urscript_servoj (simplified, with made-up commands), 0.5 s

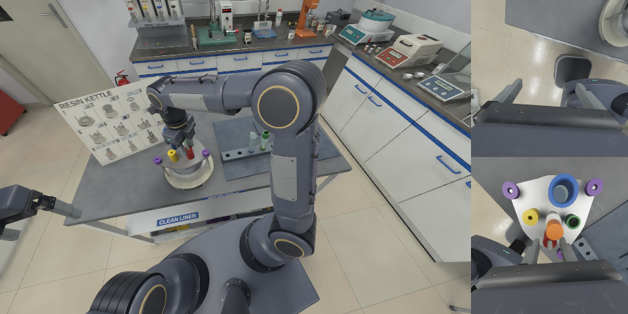R joints -40 34 -8 84 -12 73 -10, 442 5 199, 0 1 -100, 74 -67 -1, 40. L joints -22 -19 -20 106 -26 93 2, 272 341 286, 0 0 -100, 0 -100 0, 110. Torso joints 486. Base. Head -22 55. Camera 39 -26 659, 53 -22 -82, -37 -93 0
right: servoj([-0.6995, 0.5954, -0.1372, 1.4698, -0.2169, 1.2759, -0.1715])
right: rq_move(163)
left: servoj([-0.3825, -0.3287, -0.3480, 1.8428, -0.4608, 1.6236, 0.0314])
left: rq_move(0)
set_torso([0.486])
set_base([0.000, 0.000, 0.0000])
set_head([-0.3839, 0.9598])

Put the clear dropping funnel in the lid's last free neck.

right: servoj([-0.6771, 0.4919, -0.1468, 1.4049, -0.2254, 1.4319, -0.2071])
right: rq_move(154)
set_base([0.000, 0.000, 0.0003])
